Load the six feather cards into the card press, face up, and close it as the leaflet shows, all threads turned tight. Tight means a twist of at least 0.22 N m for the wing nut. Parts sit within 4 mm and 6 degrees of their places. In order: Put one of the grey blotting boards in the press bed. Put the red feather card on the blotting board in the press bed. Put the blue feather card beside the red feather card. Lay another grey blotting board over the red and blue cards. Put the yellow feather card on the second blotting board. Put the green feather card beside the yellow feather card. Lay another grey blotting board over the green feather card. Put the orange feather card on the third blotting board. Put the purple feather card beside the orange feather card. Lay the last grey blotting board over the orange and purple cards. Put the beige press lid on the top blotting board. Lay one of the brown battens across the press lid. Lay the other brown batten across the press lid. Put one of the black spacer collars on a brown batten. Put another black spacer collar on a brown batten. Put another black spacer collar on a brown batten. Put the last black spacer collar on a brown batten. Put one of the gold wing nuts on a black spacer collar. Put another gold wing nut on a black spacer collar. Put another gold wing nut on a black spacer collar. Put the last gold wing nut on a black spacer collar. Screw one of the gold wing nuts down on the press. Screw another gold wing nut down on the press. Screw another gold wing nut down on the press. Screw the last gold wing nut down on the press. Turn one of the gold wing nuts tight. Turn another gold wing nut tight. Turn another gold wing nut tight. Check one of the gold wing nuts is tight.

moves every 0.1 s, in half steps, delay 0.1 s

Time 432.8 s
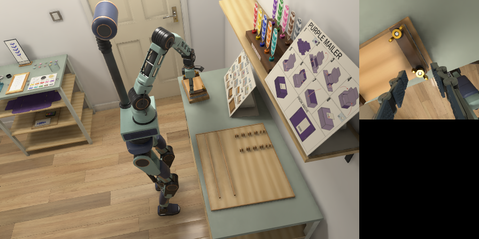C547 R481818614500600501497501400050e455686557

R556502516500602500500
R554504516500602500500
R554504516500604498500
R553508514500598498500
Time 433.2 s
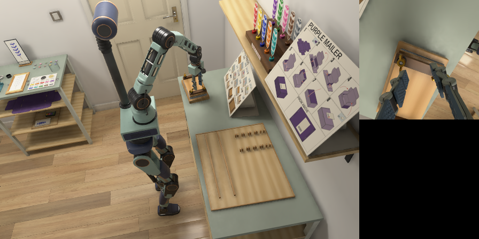C547 R493817617500600501430500429047e456688562

R537522509500574500500
R518536505500544500500e508520529
R508526503500522498500
hold
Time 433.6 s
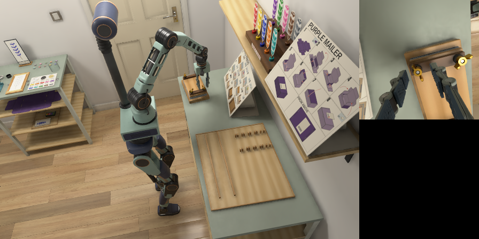C547 R501822619500600500403500477047e458693569

R500500498
hold
hold
hold
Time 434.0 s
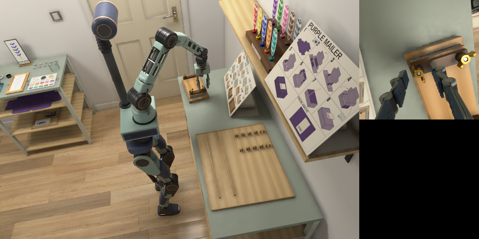C547 R501823619501600500402501480047e458693570

R500500498500498500470
hold
hold
hold
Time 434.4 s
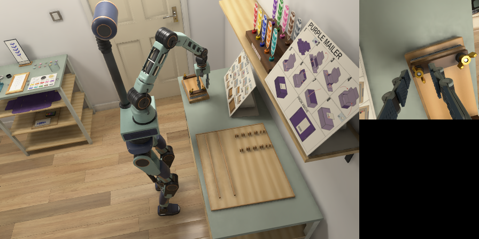C547 R501823619501600501402501479034e458693570

hold
hold
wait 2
R500500502500528500500
R500500502500550500500
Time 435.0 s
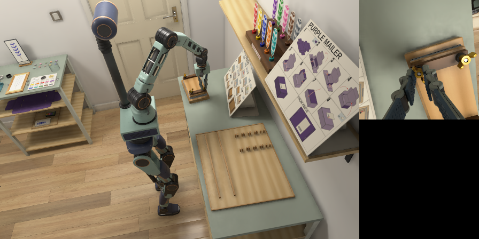C547 R501823619501600500402501479017e458693570

R500500502500538500500
hold
hold
R500500500500502500500
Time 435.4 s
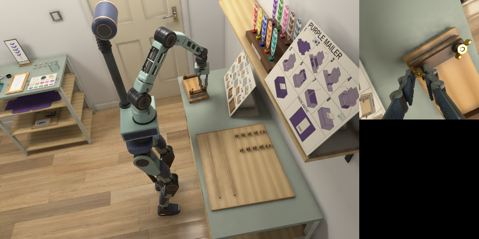C547 R501823619501600500400501503020e456693571

hold
R500500500500504500500
R500500500500506500500
R500500500500506500500
R500500500500506500500
hold
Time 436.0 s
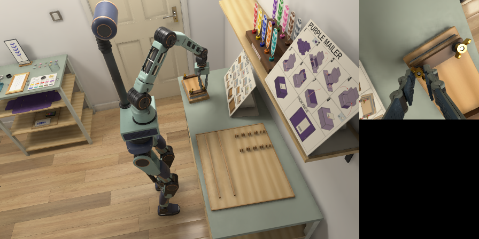C547 R501823619501600500400501504020e456693572

hold
R500502500500504500529
hold
hold
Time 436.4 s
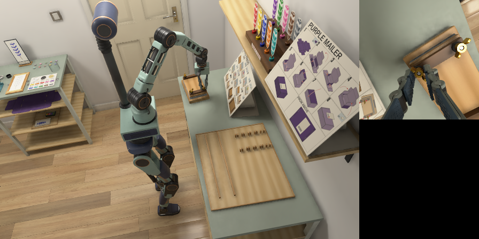C547 R501823619501600500400501506026e456693572

hold
hold
hold
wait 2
R495460493
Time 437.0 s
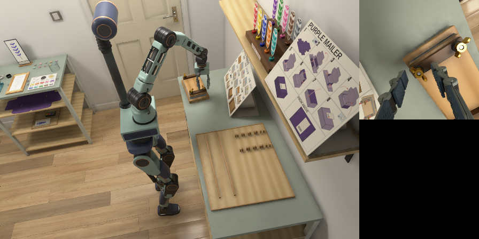C547 R501823619501600500400501507050e456693572

R486418486
R471392474
R460392466
R464410469
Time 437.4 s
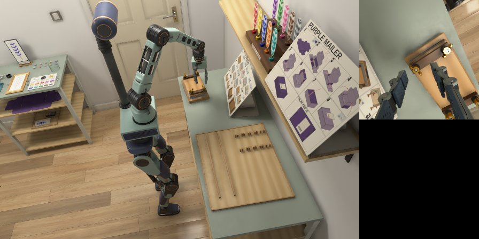C547 R497805615501600501400501507050e449685564

R471430476
R486464488
R497490495
hold
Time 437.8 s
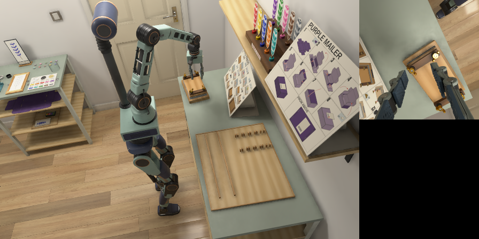C547 R491792611501600501400501507050e439678556

R500502500
hold
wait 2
R500500502
hold
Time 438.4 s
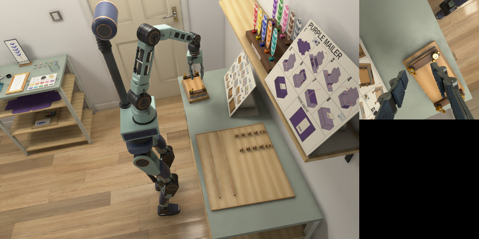C547 R491793611501600500400501507050e439678556

hold
hold
hold
hold
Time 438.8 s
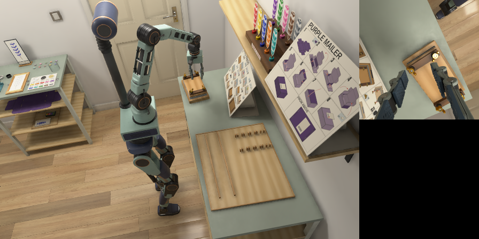C547 R491793611501600500400501507050e439678556

hold
hold
hold
hold
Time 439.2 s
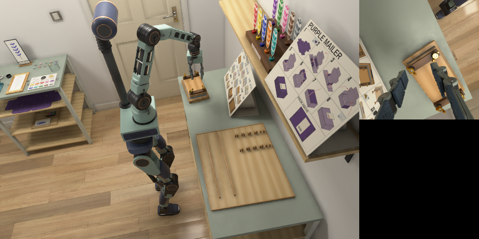C547 R491793611501600500400501507050e439678556

done
